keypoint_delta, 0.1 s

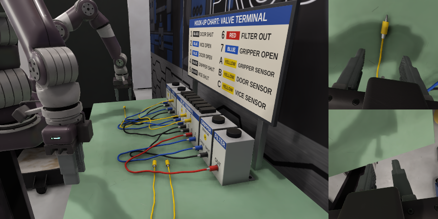R -193 281 375, 0 100 0, 7 0 -100, 30. L -236 362 1165, -3 98 21, 98 -1 18, 60. Base. Camera 448, 0 35 94, 100 1 0

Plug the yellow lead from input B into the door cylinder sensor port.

R500500500 L497513511469499495529499505
